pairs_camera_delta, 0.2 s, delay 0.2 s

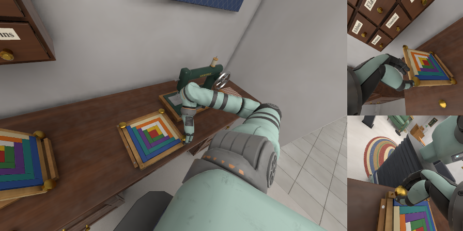R 54 101 535, -19 67 72, 4 73 -68, 27, tips 13 20 104, 20 59 105, 5 60 105. L -400 86 120, -18 64 75, 79 55 -27, 25, tips 12 -21 104, 20 -59 105, 5 -58 105. Base. Head -54 41. Camera 523, 18 -64 -75

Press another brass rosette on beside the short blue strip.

R: position x=+5 y=+6 z=+6 rotation rx=+0.4 ry=-1.2 rz=-2.5 grip=-15 thumb thumb_x=+1 thumb_y=+11 thumb_z=-2 index index_x=-1 index_y=-4 index_z=+0 middle middle_x=+0 middle_y=-8 middle_z=-2 | L: position x=+0 y=+0 z=+0 rotation rx=-0.1 ry=-0.1 rz=+0.0 grip=-1 thumb thumb_x=+0 thumb_y=+0 thumb_z=+0 index index_x=+0 index_y=+0 index_z=+0 middle middle_x=+0 middle_y=+0 middle_z=+0 | base forward=+0 left=+0 turn_left=+0.0
